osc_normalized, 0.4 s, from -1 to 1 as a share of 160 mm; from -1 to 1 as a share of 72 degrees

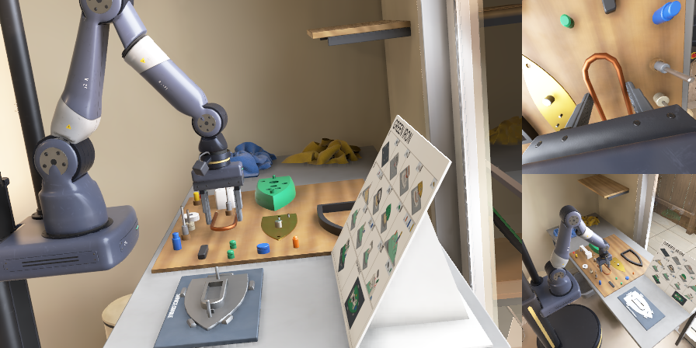R 408 -26 846, 1 1 -100, -100 1 -1, 60. Base. Camera 591 -1496 1269, -6 97 -22, 99 3 -12

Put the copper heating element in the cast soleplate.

[0.014, -0.471, 0.113, 0.000, 0.000, 0.000, 0.12, 0.000, 0.000, 0.000]
